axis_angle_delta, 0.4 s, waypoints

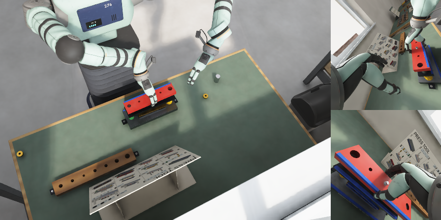R 422 70 140, -1 2 -100, 100 1 -1, 49, tips 13 8 105, 20 70 105, 5 70 105. L 470 250 264, 4 -17 -99, -59 79 -16, 69, tips 13 2 105, 20 -80 105, 5 -81 105. Base. Camera 976 -177 1229, -39 23 -89, 44 90 4

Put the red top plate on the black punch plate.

right position: 0.0 0.1 -0.5; rotation: -0.79 -0.61 0.08 0.1; gripper: 3.4; thumb: 0.6 5.3 -2.4; index: -0.3 -3.1 -0.8; middle: -0.1 -2.8 -1.0
left position: -0.1 0.1 0.0; gripper: 6.9; thumb: 0.0 0.1 0.0; index: 0.0 -0.1 0.0; middle: 0.0 0.0 0.0
base: 0.0 0.0 0.0
